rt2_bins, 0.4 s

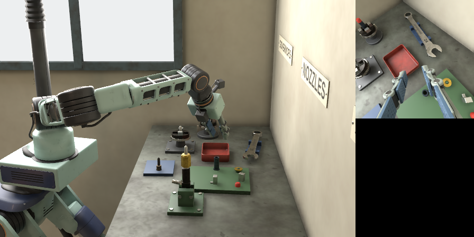R 537 198 136, 14 60 -79, 97 -23 0, 37. Base. Camera 820 -1170 640, -28 91 -31, 96 29 -1

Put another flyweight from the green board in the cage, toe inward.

0 173 76 111 129 127 119 186 128 128 128
